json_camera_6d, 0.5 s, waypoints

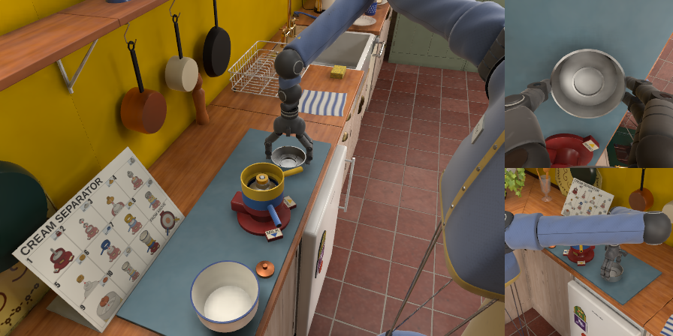R 135 -45 1362, 5 76 65, 98 7 -16, 122, tips 0 -74 177, 15 70 178, -15 70 178. Base. Camera 1819, -5 -77 -64
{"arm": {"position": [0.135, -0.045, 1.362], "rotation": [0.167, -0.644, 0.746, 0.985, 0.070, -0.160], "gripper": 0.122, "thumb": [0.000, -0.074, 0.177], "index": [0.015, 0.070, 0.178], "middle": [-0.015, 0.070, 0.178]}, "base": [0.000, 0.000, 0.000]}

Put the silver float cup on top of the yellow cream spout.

{"arm": {"position": [0.116, -0.118, 1.259], "rotation": [0.166, -0.645, 0.746, 0.984, 0.065, -0.164], "gripper": 0.107, "thumb": [0.000, -0.061, 0.178], "index": [0.015, 0.059, 0.179], "middle": [-0.015, 0.060, 0.179]}, "base": [0.000, 0.000, 0.000]}
